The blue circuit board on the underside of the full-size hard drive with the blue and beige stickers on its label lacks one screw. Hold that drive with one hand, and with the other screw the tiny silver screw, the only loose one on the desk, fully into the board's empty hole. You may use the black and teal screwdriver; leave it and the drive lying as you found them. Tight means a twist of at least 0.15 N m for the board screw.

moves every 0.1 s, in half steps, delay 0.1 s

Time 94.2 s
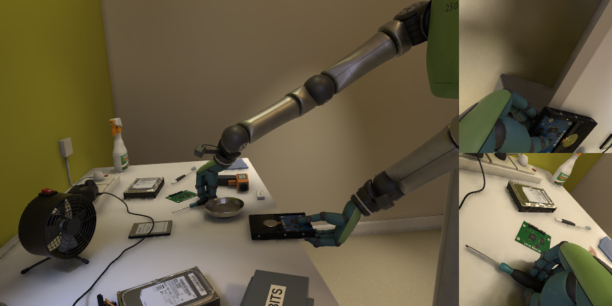C514 R479590473494600494437501577016t515533623i521563624m504564624r488565622l472567609e567514498 L540592425404506529500402519011t517470626i522443624m505446621r488447620l472438609e605510360

Rt501512496m500496499r500495500
Ri500491498r500496499
Rt501511497m500496500l501498500
Rt498505502i500492500m500491501r500503500l501507500
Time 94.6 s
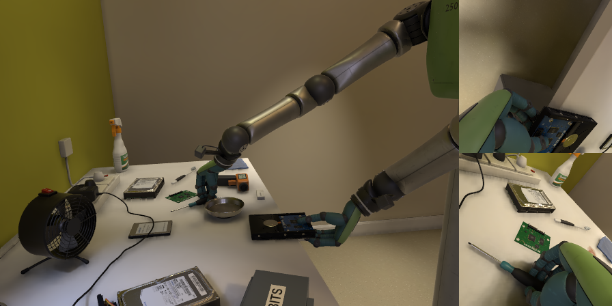C514 R479590473493600495437500578014t516534623i521563624m504563624r488563622l472563609e568514498 L540592425404506529500402519011t516470626i522443624m505446621r488447620l472438609e605510360

Rt498506502r500505501
Ri500492500m500491501
R503508499t499508500i500491499m501491500r500501500
Rt499508499i500491498m501491498r500498500 Lt501476493
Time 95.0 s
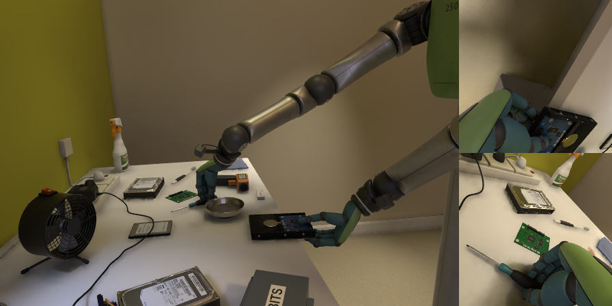C514 R478589473493600495437499578014t515531626i521560626m504560627r488567623l473569609e567513498 L540592425404506529500402519011t516470626i522443624m505446621r488447620l472438609e605510360

Ri499493497m501492496
hold
hold
hold
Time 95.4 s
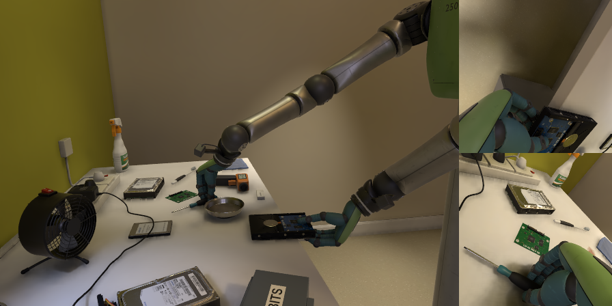C514 R478589473493600495437500578014t515528627i521557626m504557626r488565623l473570609e567513498 L540592425404506529500402519011t516470626i522443624m505446621r488447620l472438609e605510360

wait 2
R504512502
hold
Ri500503500m499503499
Ri501505500m499505498
Ri501505499m499506498
R501512503i501502499m499502498
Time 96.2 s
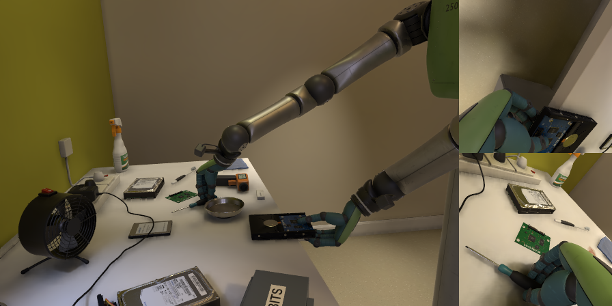C514 R479589473493600494437500577016t515531627i521561626m504561625r488565623l473570609e567514498 L540592425404506529500402519011t516470626i522443624m505446621r488447620l472438609e605510360

Ri500498500m500498500
Ri500494500m501493501
Ri499492500m502491501
Rt502519493i499486496m501486494r500501499
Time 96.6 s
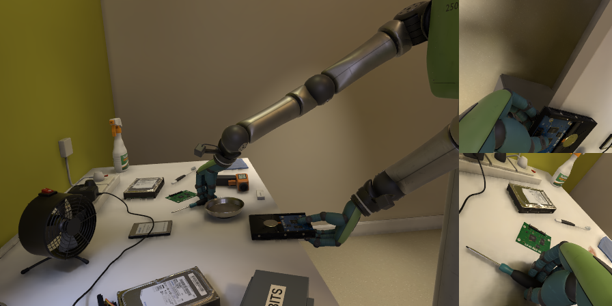C514 R479589472493600494437501577016t514532627i522562626m503563625r488565623l473570609e567513498 L540592425404506529500402519011t517470626i522443624m505446621r488447620l472438609e605510360

R502512505t502522491i499484493m501485491
Rt502527489
Rt503536484m501488494
Rt504541481m500489495
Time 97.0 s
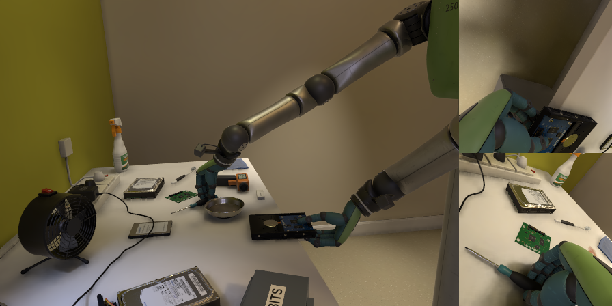C514 R478589473493600494437500577013t515529626i522557624m505557623r488566622l473570609e567513498 L540592425404506529500402519011t517470626i522443624m505446621r488447620l472438609e605510360

Rt503540480
Rt503540480
Rt503540479 Lt502476493
hold
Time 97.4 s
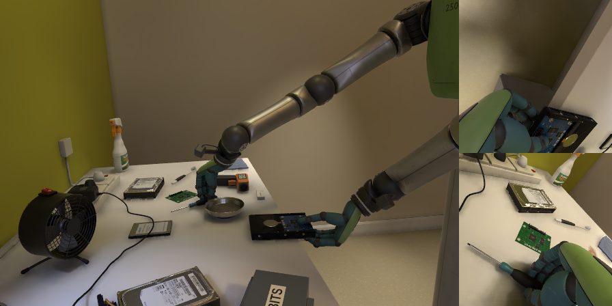C514 R479590473493600494437500577012t515533625i522561625m504560625r488566622l473570609e567514498 L540592425404506529500402519011t517470626i522443624m505446621r488447620l472438609e605510360

hold
R500504504
R500500504
R500492504 Lm500507497
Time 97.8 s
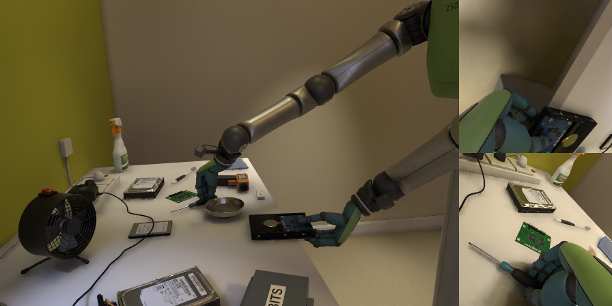C514 R479590473493600494437500577012t515534624i522561625m504561625r488566622l473570609e567514498 L540592425404506529500402519011t517470626i522443624m505446621r488447620l472438609e605510360

R498484504m501484493
R497478501t502532485i498482493m501483492
R498478499t501528488 Lm500507496
R497484501
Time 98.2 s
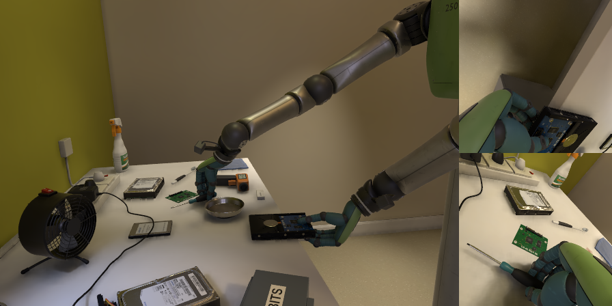C514 R479587474493600495437500578012t514535624i522562625m504562626r488566622l473570609e567513501 L540592425404506529500402519011t517470626i522443624m505446621r488447620l472438609e605510360

R499492502
R500496500
hold
hold
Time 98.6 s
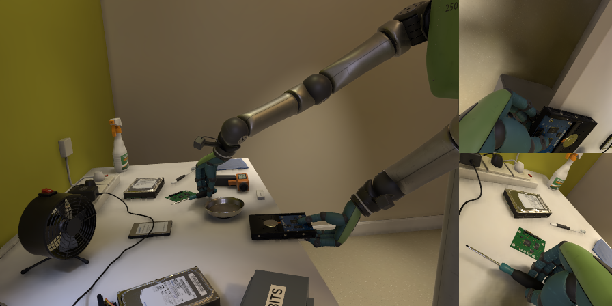C514 R478584474493600494437500578013t514534625i522561625m504561625r488566622l473570609e567513502 L540592425404506529500402519011t517470626i522443624m505446621r488447620l472438609e605510360

Rt498512497i499491499m500493500 Lt501476493
Rt502525491i499483493m501484492
Ri499484493
Rm500485491
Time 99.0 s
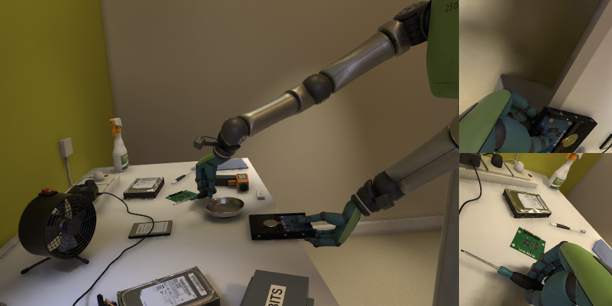C514 R478584474493600494437500578013t512531625i522558625m505560626r488566622l473570609e567513502 L540592425404506529500402519011t517470626i522443624m505446621r488447620l472438609e605510360

Ri498488495m499487493
hold
Rt504528490
hold
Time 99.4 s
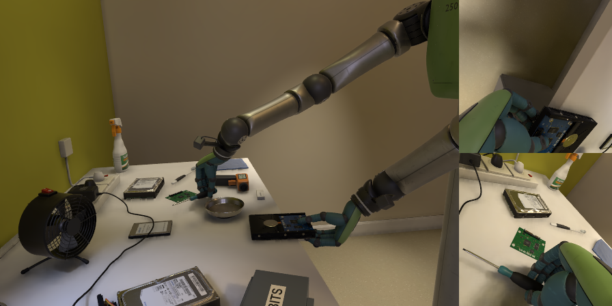C514 R478584474493600494437500578013t513531625i521558624m504559624r488566622l473570609e567513502 L540592425404506529500402519011t517470626i522443624m505446621r488447620l472438609e605510360

hold
R500488500e494490508
R501472498500498500500
R502450494503494499500
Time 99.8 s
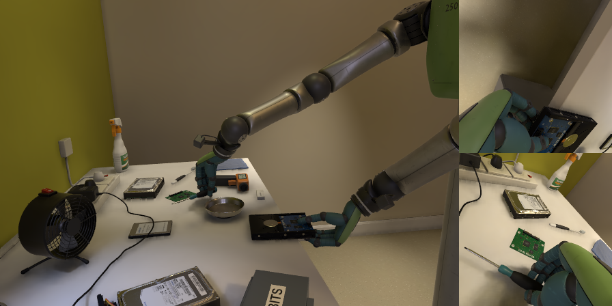C514 R478582474493600494437500577013t513531626i521558624m504559624r488566622l473570609e566512503 L540592425404506529500402519011t517470626i522443624m505446621r488447620l472438609e605510360

R509436489507486499500
R517442475516470498500
R524462464523456497500
R527476457525450497500
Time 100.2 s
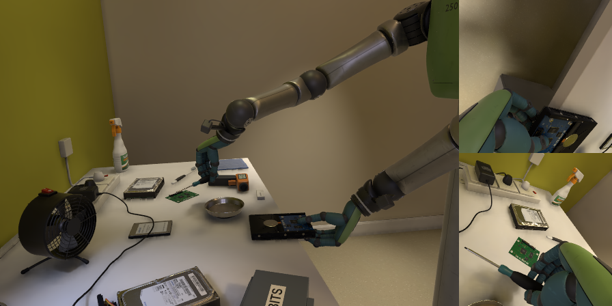C514 R481570470494600502424494565013t513531626i521558624m504559624r488566622l473570609e565510510 L540592425404506529500402519011t517470626i522443624m505446621r488447620l472438609e605510360

R529480458525450497500
R530482459526450496500e494488515
R531484457526450496500e493484512
R530484459525450497500 Lm500506497
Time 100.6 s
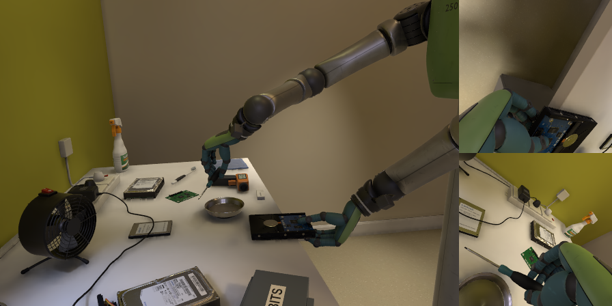C514 R488565461492598519405486529013t513531626i521558624m504559624r488566622l473570609e564508514 L540592425404506529500402519011t517470626i522443624m505446621r488447620l472438609e605510360

R530482460525452497500
R530482459525450497500
R531484457526450496500
R532484459526450496500
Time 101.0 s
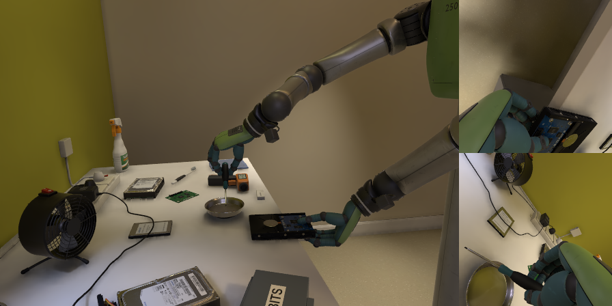C514 R495561452483593533402486489013t513531626i521558624m504559624r488566622l473570609e563506516 L540592425404506529500402519011t517470626i522443624m504446621r488447620l472438609e605510360

R532484459523450497500e490476504
R532484459525450497500
R532484461524450499500
R532486466518450503500
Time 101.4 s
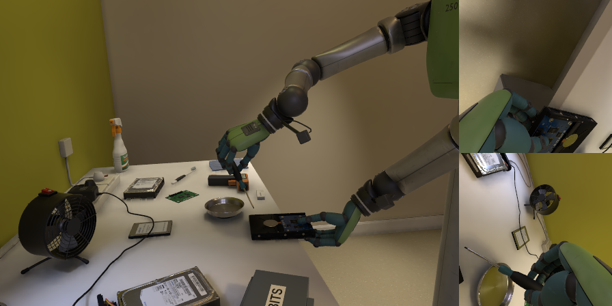C514 R502558444469585542413493451013t513531626i521558624m504559624r488566622l473570609e561501516 L540592425404506529500402519011t517470626i522443624m504446621r488447620l472438609e605510360

R530486471511448509500
R528492479502448516500e504490547
R526494485493448521500e510494559
R524496489491450522500e516500561
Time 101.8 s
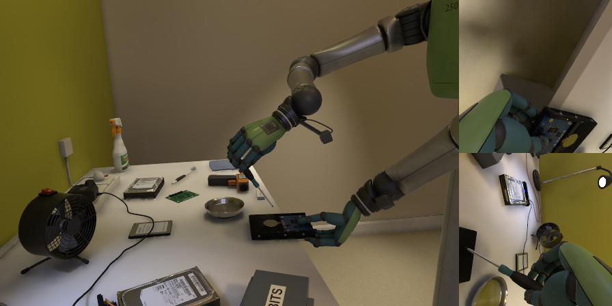C514 R507555437446579530440490420013t514531626i521558624m504559624r488566622l473570609e561498522 L540592425404506529500402519011t517470626i522443624m504446621r488447620l472438609e605510360

R524498489489450521500e521506559
R524498489488450523500e523508558
R522498490488450523500
R522498490488450523500
